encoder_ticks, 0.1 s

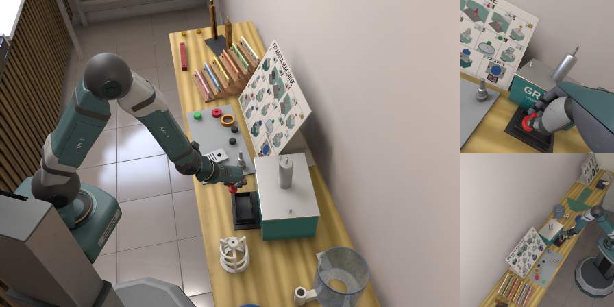R joints 52 31 134 -24 26, 372 -350 919, 26 9 -96, 31 -95 0, 4, tips 14 37 124, 24 55 126, 6 57 125. Torso joints 692. Base. Camera -386 -654 1954, 63 25 -74, 31 -95 -6
2637,2401,3567,1771,2341,4,14,37,124,24,55,126,6,57,125,692,0,0,2048

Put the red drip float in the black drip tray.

2709,2451,3540,1749,2338,0,15,44,123,24,51,125,6,54,124,692,0,0,2048
